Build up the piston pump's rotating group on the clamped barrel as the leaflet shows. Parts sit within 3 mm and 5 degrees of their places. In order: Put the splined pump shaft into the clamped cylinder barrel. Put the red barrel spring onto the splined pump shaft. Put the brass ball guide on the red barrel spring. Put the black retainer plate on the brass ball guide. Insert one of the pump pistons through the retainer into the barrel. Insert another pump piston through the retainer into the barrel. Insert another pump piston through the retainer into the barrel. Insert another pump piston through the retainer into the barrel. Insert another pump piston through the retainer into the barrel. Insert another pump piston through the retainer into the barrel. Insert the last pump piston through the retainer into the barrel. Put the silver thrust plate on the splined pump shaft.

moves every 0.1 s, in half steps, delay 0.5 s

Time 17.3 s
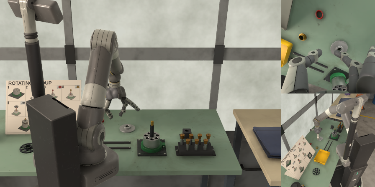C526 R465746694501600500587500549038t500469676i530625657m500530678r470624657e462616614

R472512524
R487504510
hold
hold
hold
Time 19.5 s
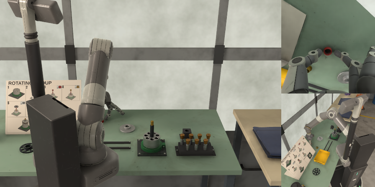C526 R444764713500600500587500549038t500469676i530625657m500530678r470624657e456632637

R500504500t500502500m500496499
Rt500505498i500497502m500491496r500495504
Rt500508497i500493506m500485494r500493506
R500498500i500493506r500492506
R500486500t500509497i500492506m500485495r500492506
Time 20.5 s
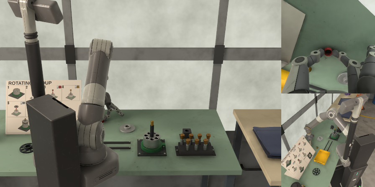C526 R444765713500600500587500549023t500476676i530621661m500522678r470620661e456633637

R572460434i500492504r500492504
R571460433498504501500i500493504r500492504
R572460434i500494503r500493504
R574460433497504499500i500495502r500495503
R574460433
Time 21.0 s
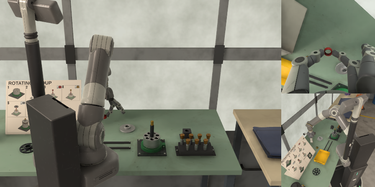C526 R450754707500600500587500549023t500476676i530607670m500522678r470607670e458625628

R572460434499504498500t500510497i500497501
R574460433
R574460433498502501500
R572460434498504501500
R573460436
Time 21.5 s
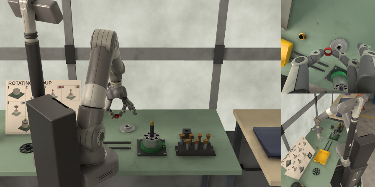C526 R468744691500600501589500546023t500476676i530599675m500522678r470597675e463614610

R572458434497504499500
R572460434497504499500
R572462434
R570464438498502501500
R559470447500504500500
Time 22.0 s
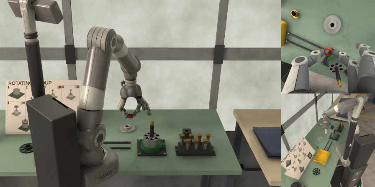C526 R490732670500600501590500543023t500476676i530595676m500522678r470595676e462607593

R544484461
R524502478
R511516491
R503514498497500499500
hold
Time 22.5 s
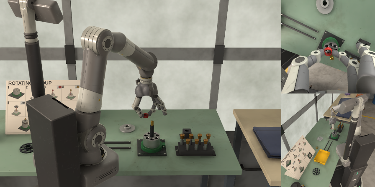C526 R509721652500600501591500541023t500476676i530595676m500522678r470595676e459604582

R500498500
hold
hold
hold
R498512501
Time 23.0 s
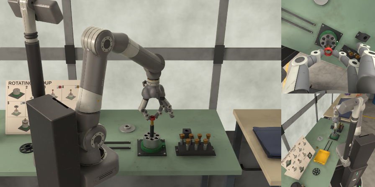C526 R516721646500600500592500539023t500476676i530595676m500522678r470595676e460604580

R498524501
R498536501
R500544500
R499554498
R500560500
R500562500
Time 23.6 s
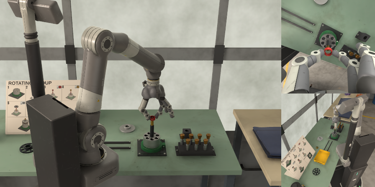C526 R516722646500600500592500539023t500476676i530595676m500522678r470595676e460604581

R500558500
R500544500
R499528498
R499512498
hold
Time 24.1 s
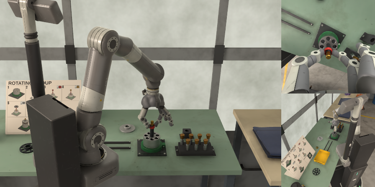C526 R516735646500600500592500539023t500476676i530595676m500522678r470595676e465606586

hold
hold
hold
R500500500t500505498m500493498
R500502500t500501500m500499500
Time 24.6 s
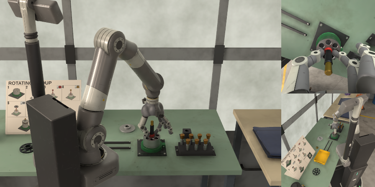C526 R516746646500600500592500539023t500476676i530595676m500522678r470595676e470608591

R500500500t500498500m500501500
R500494500t500497500m500502500
R500484500t500496500m500503500
R501472502t500496500m500504500
R496460509t500496500i500510495m500503500r500510495
R489456521i500519489r500517491
R476468545i500520488r500520488
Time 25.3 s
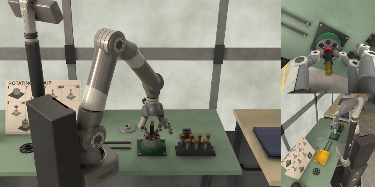C526 R516746646500600500592500539026t500475676i530595676m500524678r470595676e470608591

R463488570500502500500i500519487r500516489
R457500587r500513490
R453500595i500509493r500510492
R451500596500502500500m500501500
R448502595
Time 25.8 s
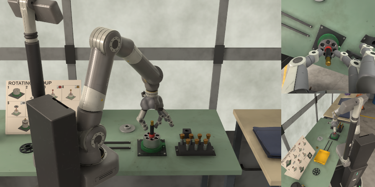C526 R514736650500600500592500539035t500470676i530607670m500528678r470607671e466606588

R443504591
R435506582r500501499
R422514564503502501500e495518538
R410522544
R403528515502502499500
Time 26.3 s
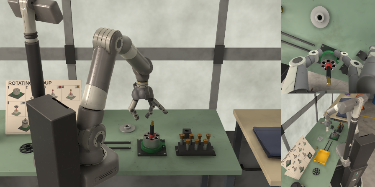C526 R502736674500600499593500538036t500469676i530624658m500528678r470623658e468610599

R400532494500502500500
R399536480
R403536475501502502500
R402536474
R403534473
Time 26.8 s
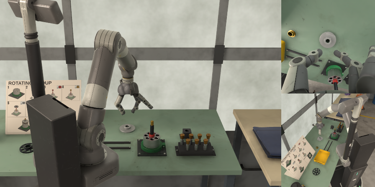C526 R484739692500600500593500537036t500469676i530624657m500529678r470624657e467615611

R410534476500502500500
R421530478
R442520486
R466512490
R485506495
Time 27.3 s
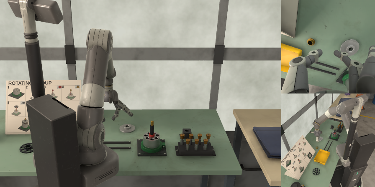C526 R454750687500600500594500535036t500469676i530624657m500529678r470625657e458615613

hold
hold
hold
hold
R500506500
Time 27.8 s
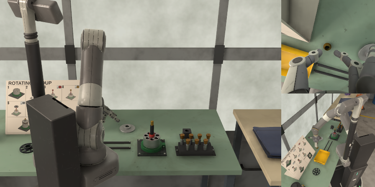C526 R437756683500600500594500534036t500469676i530624657m500529678r470625657e451615616

R500516500
R500526500
R501532502
R500528500
R500520500
hold
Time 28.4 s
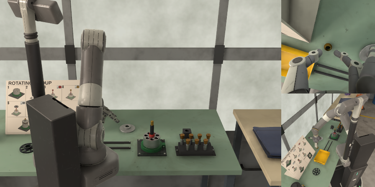C526 R437757683500600500594500534036t500469676i530624657m500529678r470625657e451616616

hold
R500500500
hold
Rt500505500m500495500
hold
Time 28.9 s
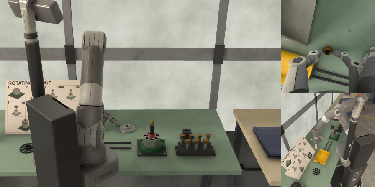C526 R437764683500600499594500534036t500469676i530624657m500529678r470625657e451619621

R500502500t500505500m500495500
Rt500505500m500495500
R500502500t500505500m500495500
R500502500t500505500m500495500
Rt500505500m500495500
R502504499t500502499m500496498
Rt500505497i500496504m500491496r500495504
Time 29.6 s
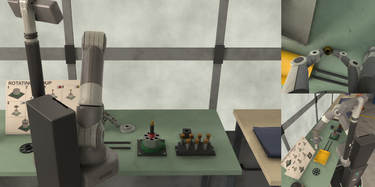C526 R437764683500600500594500534028t500473676i530624657m500524678r470625657e451619621

Rt500509496i500493506m500485494r500493506
R499500498i500493506r500493506
R499488498i500492506r500492506
R503474498t500509497i500492506r500492506
R521458492500498500500i500492506r500492506
R538448481500496500500i500492505r500492505
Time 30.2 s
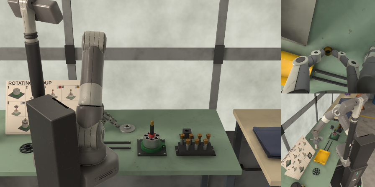C526 R437764683500600500594500534019t500477676i530624658m500520678r470624658e451619622

R562448471500496500500i500492505r500492505
R581452464500494500500r500492505
R591454461500492500500i500494503r500492505
R590454459498494501500
R588456460498494501500i500495502r500496502
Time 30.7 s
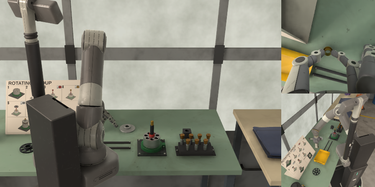C526 R438761682500600500594500534018t500478675i530613666m500519677r470613666e451616617

R588456460499492498500i500495502
R589454462499492498500i500495502
R588454460499494498500i500496502r500499500
R590456459497494499500
R589456462497492499500r500498501
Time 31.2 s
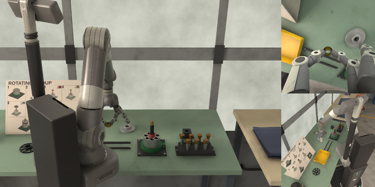C526 R460746672500600501592500540018t500478675i530602673m500519677r470600674e457609600

R589454462500492500500r500497501
R589454462500494500500
R588456460499494498500
R585460462499494498500
R570468469497494499500
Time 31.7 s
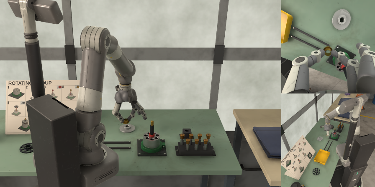C526 R484733661500600500589500546018t500478675i530595676m500519677r470598675e457605586

R554480476499496498500
R532500487499498498500
R513514494
R503514498
hold
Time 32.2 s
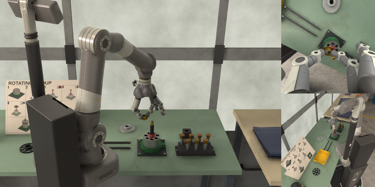C526 R506722651500600501586500551018t500478675i530595676m500519677r470595676e457604580

hold
hold
hold
R499508503
R499520503
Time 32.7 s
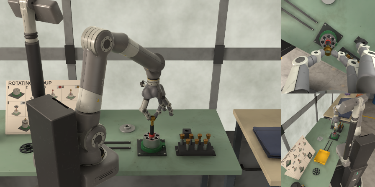C526 R516721646500600500584500554018t500478675i530595676m500519677r470595676e459604581

R498532501
R500542500
R500546500
R500548500
R500548500
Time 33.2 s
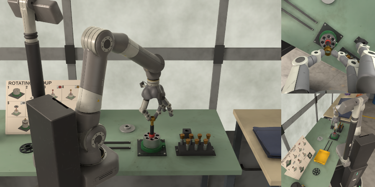C526 R516722646500600500584500554018t500478675i530595676m500519677r470595676e460604581

R500546500
R499536498
R500524500
R500512500
hold
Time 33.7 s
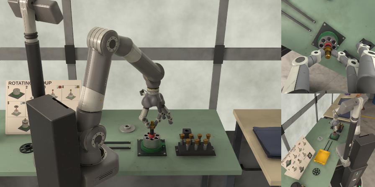C526 R516734646500600500584500554018t500478675i530595676m500519677r470595676e464606586

hold
Rt500507498m500490497
Rt500502499m500497499
Rt500499500m500501500
R500496500t500498500m500502500
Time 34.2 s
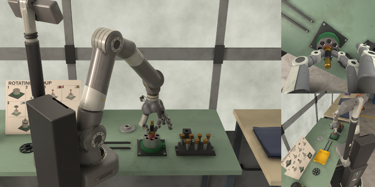C526 R516742646500600500584500554018t500478675i530595676m500519677r470595676e468607590

R500484500t500497500m500503500
R500468500t500496500m500504500
R500442500t500494500i500514492m500507500r500515492
R499418498i500517491r500517491
R497402499500498500500t500496500i500520488r500517490
R488402500498496501500t500499500i500516489m500500501r500516489
R464424499498488501500i500513490m500499500r500514490
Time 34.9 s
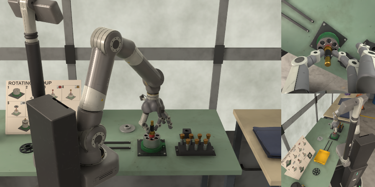C526 R516739646500600500584500554023t500475676i530595676m500522678r470595676e467607589

R436452499498480501500t500501500i500509493r500510492
R412478498498472501500i500505496r500505496
R396494498498466501500i500502498r500502498
R390506497500462500500r500504496
R390512497501462502500r500503497
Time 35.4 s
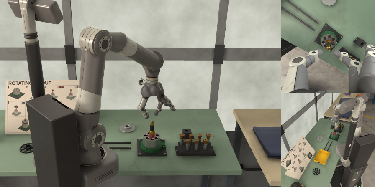C526 R514716646500600500583499556035t500470676i530617663m500528678r470617664e458604579

R392520496499464503500i500503497r500504497
R393526498498464501500r500504496
R396532498498464501500r500503497
R396534498499464503500r500501499
R396536498501464502500
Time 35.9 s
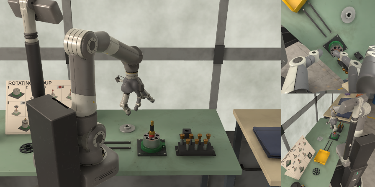C526 R488713646501600500563499578033t500471676i530622659m500527678r470622659e446602568

R397538497501462502500
R397538497499464503500
R397536500499464503500
R396536498501464502500
R395538497501464502500
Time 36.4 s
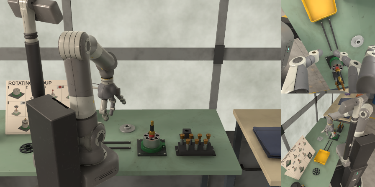C526 R458721646501600500532500595033t500471676i530622659m500527678r470625656e441603562

R396538498499464503500
R397536500500464504500
R397536500502464503500
R396536498501464502500
R394538499499464503500
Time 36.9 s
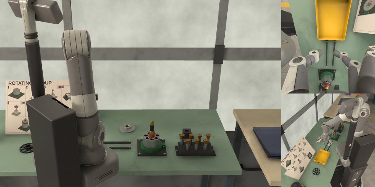C526 R433730645501600500501500600033t500471676i530622659m500527678r470625657e442602566

R395538501499464503500
R396536498501464502500
R395536497501462502500
R396538498501462502500
R398538499501464502500
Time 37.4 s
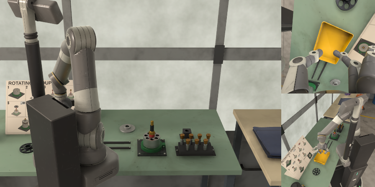C526 R404740645501600500466501594033t500471676i530622659m500527678r470625657e443604584

R403534499501468502500
R415528499501472502500
R441520499501478502500
R465514500501486502500
R485506502
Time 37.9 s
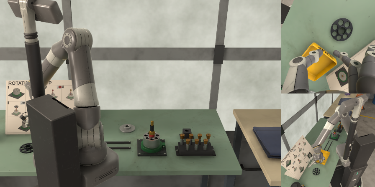C526 R372752645501600499433501574033t500471676i530622659m500527678r470625657e435612609

hold
hold
R502498499501500502500
hold
hold
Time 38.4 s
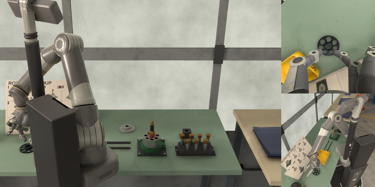C526 R355758644501600500419501558033t500471676i530622659m500527678r470625657e424622621

hold
R501508502
R501516502
R501526502
R502534499
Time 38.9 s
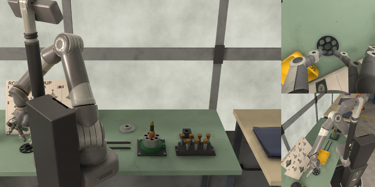C526 R355758645500600500419500558033t500471676i530622659m500527678r470625657e424622620

R502530499
R500520500
hold
hold
R500506500t500499500i500502498m500497500
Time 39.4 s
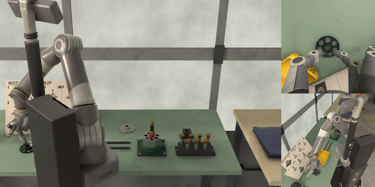C526 R355762645500600500419500559033t500471676i530622659m500527678r470625657e422623622

Rm500496500
hold
Ri500503497m500496501
Rt500499501m500496501
Rm500496500
Rm500499500
R503504498t500507498i500502498m500489496r500497503
R503494498t500515496i500499501m500477491r500493506
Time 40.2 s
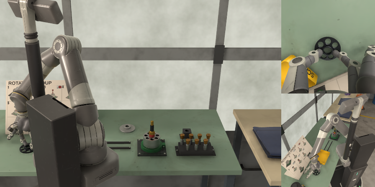C526 R355765645500600500419500558031t500470675i530621660m500524678r470625657e421625624

R503478498t500521493i500495504m500469486r500493506
R513450499t500515495i500492506m500478491r500493506
R532434499t500508497i500491507m500487495r500492506
R562440502500504500500i500492506m500485495r500492506
R589456504t500509497i500493505m500482493r500492506
R601468504498504501500t500512496i500497502m500479491r500492505
R605474503497506499500t500515495m500476490
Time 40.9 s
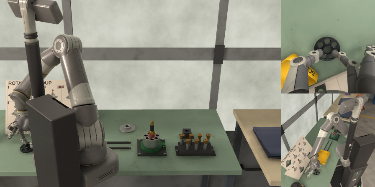C526 R356762645500600500419500558025t500472675i530617663m500521678r470619662e422624623

R605476503499506498500t500517494m500473488r500497502
R604476502499504498500t500518493m500470486r500496502
R605476503499504498500t500518494r500496502
R605476503499506498500t500519494m500469486r500497501
R605476503499506498500r500497501
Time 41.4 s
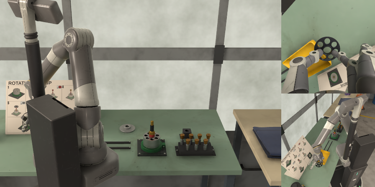C526 R374750645499600501420499560026t500472675i530608671m500521678r470609669e437613609

R605476503499504498500r500496502
R607476502499504498500m500468485r500495502
R607476502499506498500r500495502
R605474503
R605476503499504498500
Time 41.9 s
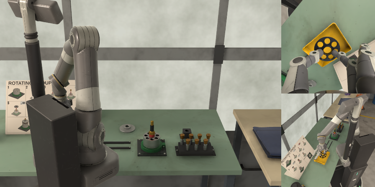C526 R406743646499600500424499565025t500473675i530606672m500521678r470602673e446605589

R605476503499506498500
R605476503501506497500
R605476503501504497500
R607476502499504498500
R608476504499506498500
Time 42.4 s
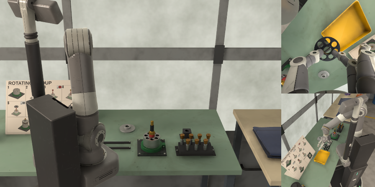C526 R435736646499600500426499568025t500473675i530606672m500521678r470596676e443602572

R606476505
R605476503498504497500
R608476504498506497500
R606476505499506498500
R605476503501504497500
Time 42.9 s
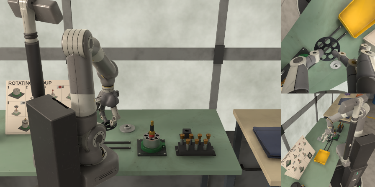C526 R464730646499600500430499571025t500473675i530606672m500521678r470596676e443602569

R605476503501504497500
R601478504499506498500
R586484503
R567492501500502500500
R539504499
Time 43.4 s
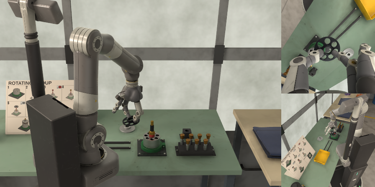C526 R493723647499600500433499575025t500473675i530606672m500521678r470595676e450602574

R516516499501502497500
R504512502
R498504501
hold
hold
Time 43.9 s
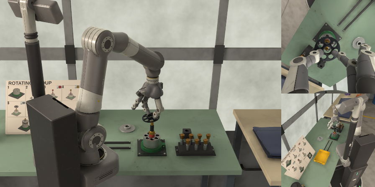C526 R516719647499600500436499577025t500473675i530606672m500521678r470595676e460604580

hold
R497506499500504500500
R496516500500508500500
R497530499
R500540500
R500544500
